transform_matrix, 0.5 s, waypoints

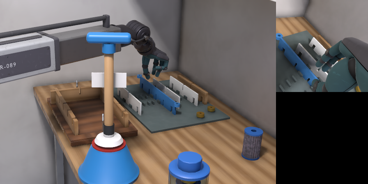R 777 377 119, 1 17 -99, 89 44 8, 25, tips 14 28 122, 24 67 123, 6 68 123, -9 31 78, -19 33 70. Base. Camera 205 -1125 683, 30 88 -37, 95 -32 2
matrix: -0.447 0.894 0.005 0.777 0.882 0.440 0.166 0.377 0.146 0.079 -0.986 0.119; gripper: 0.025; thumb: 0.014 0.028 0.122; index: 0.024 0.067 0.123; middle: 0.006 0.068 0.123; ring: -0.009 0.031 0.078; little: -0.019 0.033 0.070
base: 0.000 0.000 0.000

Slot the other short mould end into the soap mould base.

matrix: -0.097 0.995 -0.022 0.882 0.962 0.099 0.256 0.358 0.257 0.004 -0.966 0.120; gripper: 0.024; thumb: 0.015 0.029 0.122; ring: -0.009 0.031 0.077; little: -0.018 0.033 0.071
base: 0.002 0.000 0.000
